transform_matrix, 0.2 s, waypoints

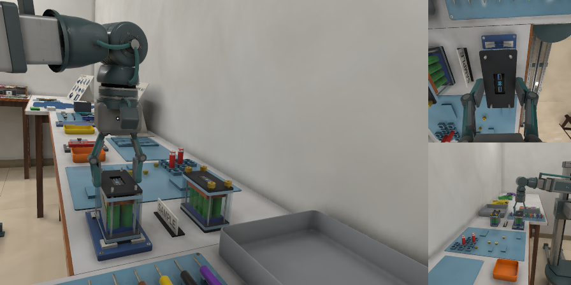R 214 -495 908, 1 -2 -100, 0 100 -2, 57. Base. Camera -307 -379 1086, 84 -50 -19, -50 -86 9
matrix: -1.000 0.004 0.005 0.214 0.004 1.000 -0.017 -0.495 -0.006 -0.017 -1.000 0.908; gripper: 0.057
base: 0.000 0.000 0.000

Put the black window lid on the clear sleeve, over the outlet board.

matrix: -1.000 0.003 0.006 0.214 0.003 1.000 -0.018 -0.495 -0.006 -0.018 -1.000 0.904; gripper: 0.051
